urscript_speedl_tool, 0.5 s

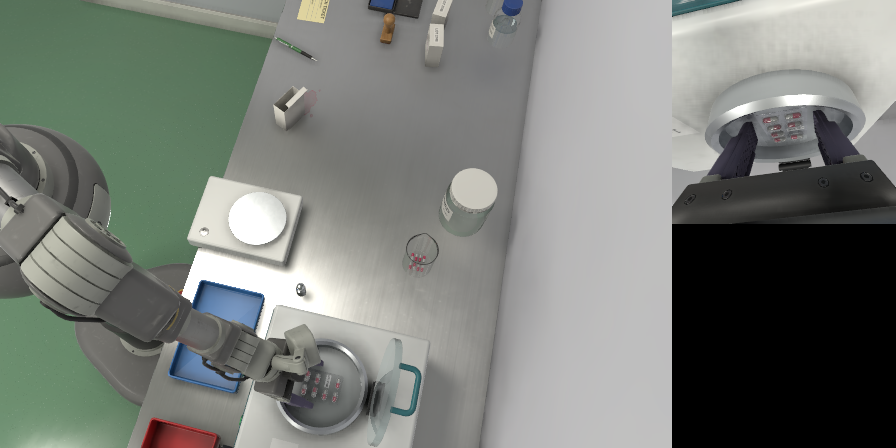R -41 1167 177, 53 84 -12, 23 0 97, 69. Camera 1319, 1 92 40, 100 -1 0

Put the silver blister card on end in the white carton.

speedl(in_tool([0.000, 0.000, 0.001, 0.01, 0.00, -0.01]), a=5)
rq_move(109)
